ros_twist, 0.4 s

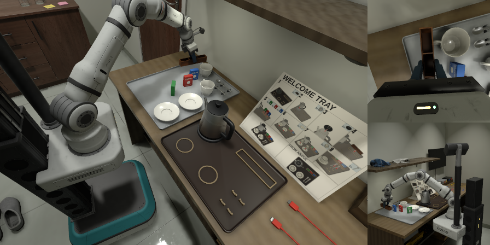R 695 354 86, 34 1 -94, 2 -100 0, 29. Base. Camera 200 -547 682, 30 58 -76, 91 -40 6

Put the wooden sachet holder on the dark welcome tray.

twist: {linear: {x: -0.019, y: -0.230, z: 0.114}, angular: {x: 0.00, y: 0.00, z: -0.43}}
gripper: {position: 0.014}
cmd_vel: {linear: {x: 0.000, y: 0.000}, angular: {z: 0.000}}
